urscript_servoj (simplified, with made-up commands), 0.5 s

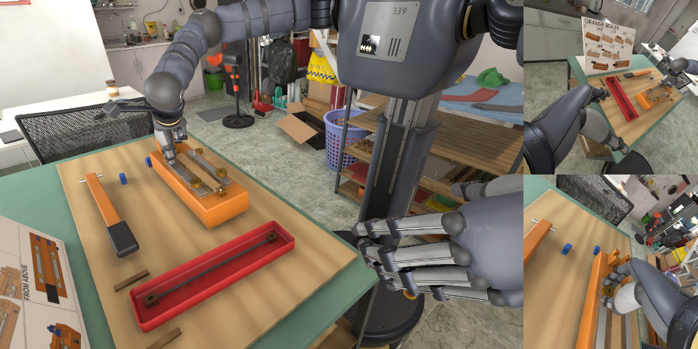R joints 83 31 -99 77 71 -109 154, 562 -273 97, 0 -1 -100, -30 -96 0, 19, tips 15 29 124, 24 62 125, 6 63 125, -10 43 56, -22 42 51. L joints 34 50 -7 87 101 -89 20, 517 297 256, -36 -74 -57, -93 31 18, 96, tips 15 12 123, 21 -106 124, 4 -106 125, -13 -107 122, -28 -104 102. Torso joints 730. Base. Camera 766 371 441, -51 -67 -54, -78 63 -3
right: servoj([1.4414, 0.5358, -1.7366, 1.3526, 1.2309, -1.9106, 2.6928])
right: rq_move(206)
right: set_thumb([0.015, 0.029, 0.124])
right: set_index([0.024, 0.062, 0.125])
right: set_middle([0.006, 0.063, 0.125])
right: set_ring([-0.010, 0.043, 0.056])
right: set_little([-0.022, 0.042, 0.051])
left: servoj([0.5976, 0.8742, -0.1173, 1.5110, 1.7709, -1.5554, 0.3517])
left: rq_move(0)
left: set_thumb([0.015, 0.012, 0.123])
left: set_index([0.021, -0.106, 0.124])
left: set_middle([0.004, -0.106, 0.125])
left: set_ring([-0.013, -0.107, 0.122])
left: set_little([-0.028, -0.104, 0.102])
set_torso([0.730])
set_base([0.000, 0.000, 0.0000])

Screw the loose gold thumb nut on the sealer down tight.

right: servoj([1.4956, 0.4856, -1.8198, 1.2319, 1.4112, -1.9019, 2.8462])
right: rq_move(245)
right: set_thumb([0.017, 0.042, 0.120])
right: set_index([0.022, 0.056, 0.123])
right: set_middle([0.006, 0.057, 0.122])
right: set_little([-0.021, 0.042, 0.051])
left: servoj([0.5982, 0.8743, -0.1165, 1.5105, 1.7722, -1.5564, 0.3520])
set_torso([0.729])
set_base([0.000, 0.000, -0.0002])
